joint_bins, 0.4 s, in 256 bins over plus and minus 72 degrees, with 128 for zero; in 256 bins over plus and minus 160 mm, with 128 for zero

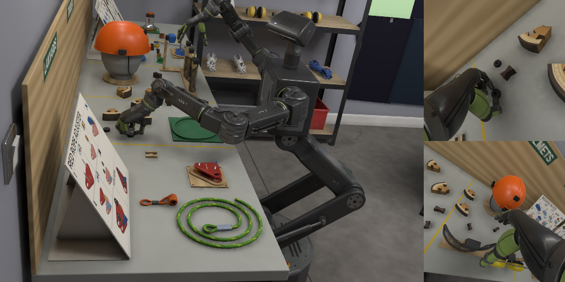R joints 123 67 -74 113 -89 104 -130, 396 -305 1080, 0 1 -100, 100 -9 0, 96, tips 15 -12 123, 21 106 124, 4 106 125, -13 107 122, -28 104 102. L joints 85 40 -76 83 58 -75 49, 629 227 853, -1 -1 -100, -99 -10 1, 10, tips 18 -29 107, 18 -64 108, 6 -44 68, -10 -42 60, -21 -40 54. Torso joints 260. Base. Camera 570 1849 1659, -13 -89 -44, -99 9 12

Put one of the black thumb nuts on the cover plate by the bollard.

128 128 128 128 128 128 128 255 128 128 128 128 128 128 128 128 128 128 128 128 128 128 128 137 127 133 126 133 117 124 0 129 126 128 129 131 127 128 128 126 127 128 127 128 128 127 128 128 128 128
